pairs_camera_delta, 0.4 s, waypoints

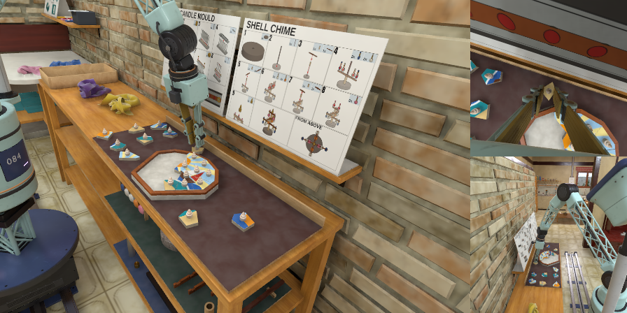R -141 -63 1052, 7 79 61, 77 35 -54, 27. Base. Camera 522, 7 -88 -48

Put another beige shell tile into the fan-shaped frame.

position x=+0 y=+15 z=+8 rotation rx=+0.0 ry=+0.1 rz=-0.2 | base forward=+0 left=+0 turn_left=+0.0
